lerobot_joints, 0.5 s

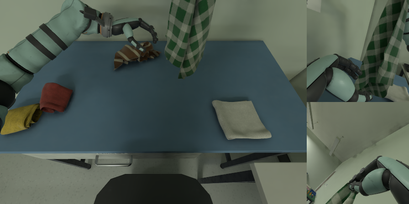R joints 85 44 -7 78 151 -75 -12, 518 -96 1351, 0 91 -42, 1 42 91, 0, tips 14 36 104, 18 42 105, 4 32 102. L joints 71 46 -44 83 146 -64 23, 538 13 1025, -55 -69 -48, -73 67 -14, 38, tips 12 -14 105, 18 -64 105, 4 -64 105. Torso joints 194. Base. Head 0 48. Camera 168 0 1297, 51 0 -86, 0 -100 0
{"right_j1.pos": 85.3, "right_j2.pos": 44.2, "right_j3.pos": -6.6, "right_j4.pos": 77.6, "right_j5.pos": 150.9, "right_j6.pos": -74.6, "right_j7.pos": -11.8, "right_grip.pos": 0, "right_thumb_x.pos": 14.0, "right_thumb_y.pos": 36.3, "right_thumb_z.pos": 104.3, "right_index_x.pos": 17.9, "right_index_y.pos": 41.8, "right_index_z.pos": 105.4, "right_middle_x.pos": 4.1, "right_middle_y.pos": 32.2, "right_middle_z.pos": 102.2, "left_j1.pos": 71.0, "left_j2.pos": 45.8, "left_j3.pos": -44.0, "left_j4.pos": 82.6, "left_j5.pos": 145.9, "left_j6.pos": -63.8, "left_j7.pos": 22.9, "left_grip.pos": 47, "left_thumb_x.pos": 12.5, "left_thumb_y.pos": -14.1, "left_thumb_z.pos": 104.7, "left_index_x.pos": 17.9, "left_index_y.pos": -64.3, "left_index_z.pos": 105.2, "left_middle_x.pos": 3.5, "left_middle_y.pos": -64.4, "left_middle_z.pos": 105.0, "t1.pos": 193.9, "forward.pos": 0.0, "left.pos": 0.0, "turn_left.pos": 0.0, "pan.pos": 0.0, "tilt.pos": 48.1}

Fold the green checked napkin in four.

{"right_j1.pos": 85.2, "right_j2.pos": 44.1, "right_j3.pos": -6.5, "right_j4.pos": 77.6, "right_j5.pos": 150.9, "right_j6.pos": -74.6, "right_j7.pos": -11.9, "right_grip.pos": 0, "right_thumb_x.pos": 17.4, "right_thumb_y.pos": 66.6, "right_thumb_z.pos": 86.7, "right_index_x.pos": 15.1, "right_index_y.pos": 19.9, "right_index_z.pos": 93.7, "right_middle_x.pos": 4.6, "right_middle_y.pos": 27.8, "right_middle_z.pos": 98.6, "left_j1.pos": 64.6, "left_j2.pos": 42.7, "left_j3.pos": -38.8, "left_j4.pos": 85.7, "left_j5.pos": 144.0, "left_j6.pos": -58.4, "left_j7.pos": 35.3, "left_grip.pos": 47, "left_thumb_x.pos": 12.2, "left_thumb_y.pos": -14.3, "left_thumb_z.pos": 104.2, "left_index_x.pos": 17.8, "left_index_y.pos": -64.4, "left_index_z.pos": 105.2, "left_middle_x.pos": 3.5, "left_middle_y.pos": -64.6, "left_middle_z.pos": 105.1, "t1.pos": 194.8, "forward.pos": 0.0, "left.pos": 0.0, "turn_left.pos": 0.0, "pan.pos": -0.1, "tilt.pos": 48.1}
